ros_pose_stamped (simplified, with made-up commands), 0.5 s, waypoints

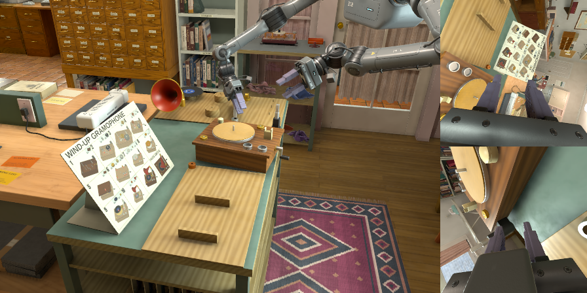R 531 -120 116, -14 76 -64, 11 -63 -77, 35. L 506 256 344, 88 2 -47, 47 -7 88, 43. Base. Camera 1021 1378 798, -22 -85 -49, -97 26 -1
right_pose: {position: {x: 0.5310, y: -0.1202, z: 0.1158}, orientation: {x: -0.901, y: -0.078, z: 0.038, w: 0.425}}
right_gripper: {position: 0.0350}
left_pose: {position: {x: 0.5061, y: 0.2565, z: 0.3442}, orientation: {x: 0.623, y: 0.588, z: 0.381, w: 0.347}}
left_gripper: {position: 0.0428}
base: {forward: 0.0000, left: 0.0000, turn_left: 0.000}

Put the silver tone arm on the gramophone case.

right_pose: {position: {x: 0.5232, y: -0.1743, z: 0.0991}, orientation: {x: -0.922, y: -0.281, z: 0.078, w: 0.255}}
left_pose: {position: {x: 0.5060, y: 0.2563, z: 0.3441}, orientation: {x: 0.623, y: 0.588, z: 0.381, w: 0.347}}
